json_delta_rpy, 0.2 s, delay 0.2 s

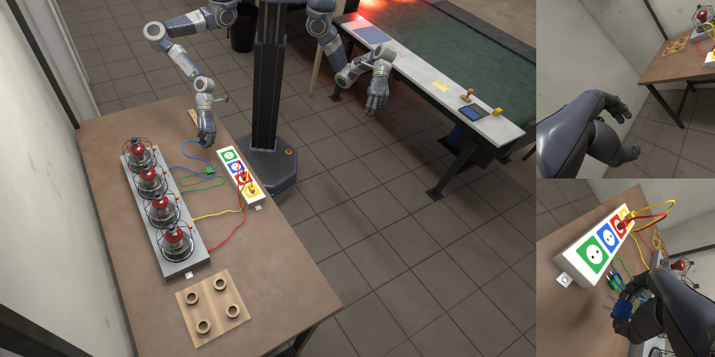R 527 -234 91, 21 -32 -92, 84 55 0, 29, tips 15 25 124, 23 69 125, 6 69 125, -10 42 56, -22 41 51. L 452 428 278, 34 -5 -94, -93 14 -34, 42, tips 15 -18 125, 24 -75 125, 6 -75 125, -10 -40 66, -21 -39 60. Base. Camera 1517 52 1117, -63 0 -78, -7 100 6

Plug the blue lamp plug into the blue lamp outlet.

{"right": {"position": {"x": 2.8, "y": 20.1, "z": 1.9}, "rotation": {"roll": -6.8, "pitch": -4.4, "yaw": 0.4}, "grip": 0.15}}
